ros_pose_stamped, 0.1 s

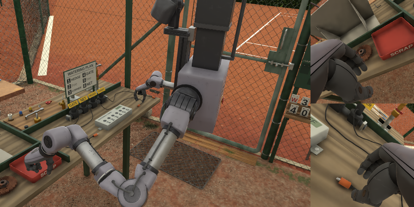R 492 -508 45, 1 4 -100, 99 -11 0, 32, tips 15 23 125, 23 71 125, 5 70 125, -11 40 66, -27 38 60. L 509 453 166, 0 -4 -100, -100 0 0, 32, tips 15 -23 124, 23 -71 125, 5 -70 125, -11 -40 66, -27 -38 59. Base. Camera -122 1054 893, 27 -85 -46, -94 -34 7
right_pose: {position: {x: 0.4923, y: -0.5076, z: 0.0449}, orientation: {x: -0.744, y: -0.668, z: -0.017, w: 0.013}}
right_gripper: {position: 0.0324}
right_thumb: {thumb_x: 0.0152, thumb_y: 0.0229, thumb_z: 0.1246}
right_index: {index_x: 0.0226, index_y: 0.0705, index_z: 0.1253}
right_middle: {middle_x: 0.0050, middle_y: 0.0702, middle_z: 0.1253}
right_ring: {ring_x: -0.0113, ring_y: 0.0401, ring_z: 0.0661}
right_little: {little_x: -0.0271, little_y: 0.0379, little_z: 0.0598}
left_pose: {position: {x: 0.5091, y: 0.4531, z: 0.1659}, orientation: {x: 0.708, y: -0.706, z: 0.013, w: 0.012}}
left_gripper: {position: 0.0323}
left_thumb: {thumb_x: 0.0153, thumb_y: -0.0230, thumb_z: 0.1242}
left_index: {index_x: 0.0226, index_y: -0.0705, index_z: 0.1253}
left_middle: {middle_x: 0.0050, middle_y: -0.0700, middle_z: 0.1252}
left_ring: {ring_x: -0.0113, ring_y: -0.0404, ring_z: 0.0660}
left_little: {little_x: -0.0271, little_y: -0.0380, little_z: 0.0593}
base: {forward: 0.0000, left: 0.0000, turn_left: 0.000}

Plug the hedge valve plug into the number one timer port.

right_pose: {position: {x: 0.4927, y: -0.5055, z: 0.0412}, orientation: {x: -0.744, y: -0.668, z: -0.017, w: 0.013}}
right_gripper: {position: 0.0315}
right_thumb: {thumb_x: 0.0153, thumb_y: 0.0254, thumb_z: 0.1246}
right_index: {index_x: 0.0225, index_y: 0.0691, index_z: 0.1253}
right_middle: {middle_x: 0.0050, middle_y: 0.0687, middle_z: 0.1253}
right_little: {little_x: -0.0269, little_y: 0.0382, little_z: 0.0590}
left_pose: {position: {x: 0.5091, y: 0.4530, z: 0.1654}, orientation: {x: 0.708, y: -0.706, z: 0.013, w: 0.012}}
left_gripper: {position: 0.0325}
left_thumb: {thumb_x: 0.0153, thumb_y: -0.0225, thumb_z: 0.1244}
left_index: {index_x: 0.0226, index_y: -0.0703, index_z: 0.1255}
left_middle: {middle_x: 0.0050, middle_y: -0.0702, middle_z: 0.1253}
left_ring: {ring_x: -0.0113, ring_y: -0.0406, ring_z: 0.0662}
left_little: {little_x: -0.0269, little_y: -0.0382, little_z: 0.0595}
base: {forward: 0.0002, left: -0.0001, turn_left: 0.000}
